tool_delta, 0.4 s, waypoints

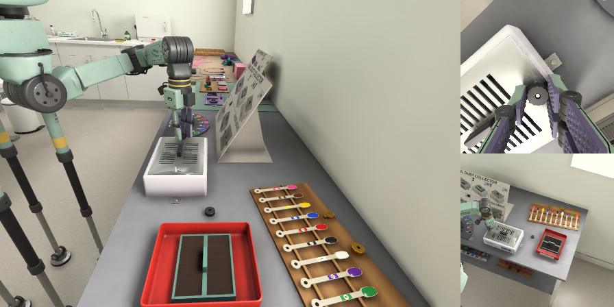R -140 320 677, 0 100 -1, 55 1 83, 23. Base. Camera 415, 3 50 87, 100 -5 0

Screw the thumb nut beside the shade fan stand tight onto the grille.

R501501500500500453515 B500500500
